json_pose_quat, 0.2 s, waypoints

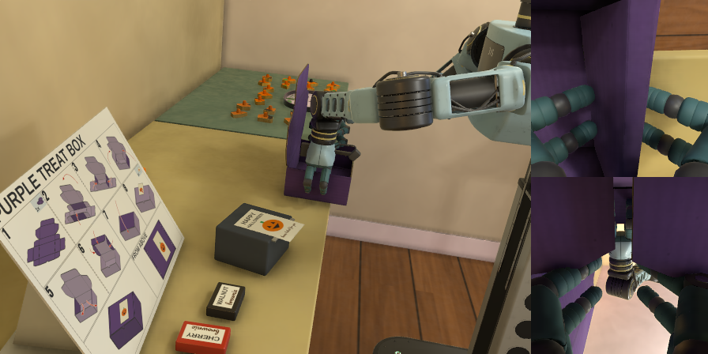R 458 -98 945, 2 100 -1, -100 2 1, 30, tips 18 -23 131, 19 23 131, -19 26 131, -19 -26 131. L 460 103 867, 0 4 -100, 1 100 4, 32, tips 19 22 109, 19 -26 111, -19 -27 112, -19 23 109. Base. Camera 409 1276 1406, 14 -91 -40, -98 -19 8
{"right": {"position": [0.458, -0.098, 0.945], "rotation": [0.501, -0.495, 0.510, 0.494], "gripper": 0.030, "thumb": [0.018, -0.023, 0.131], "index": [0.019, 0.023, 0.131], "middle": [-0.019, 0.026, 0.131], "ring": [-0.019, -0.026, 0.131]}, "left": {"position": [0.460, 0.103, 0.867], "rotation": [0.000, -0.007, -1.000, -0.019], "gripper": 0.032, "thumb": [0.019, 0.022, 0.109], "index": [0.019, -0.026, 0.111], "middle": [-0.019, -0.027, 0.112], "ring": [-0.019, 0.023, 0.109]}, "base": [0.000, 0.000, 0.000]}

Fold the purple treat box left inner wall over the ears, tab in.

{"right": {"position": [0.459, -0.098, 0.937], "rotation": [0.503, -0.491, 0.508, 0.498], "gripper": 0.036, "thumb": [0.019, -0.026, 0.131], "index": [0.019, 0.026, 0.131], "middle": [-0.019, 0.025, 0.130], "ring": [-0.019, -0.025, 0.131]}, "left": {"position": [0.460, 0.110, 0.861], "rotation": [-0.001, -0.007, -0.999, -0.040], "gripper": 0.028, "thumb": [0.019, 0.017, 0.109], "index": [0.019, -0.027, 0.110], "ring": [-0.019, 0.019, 0.109]}}
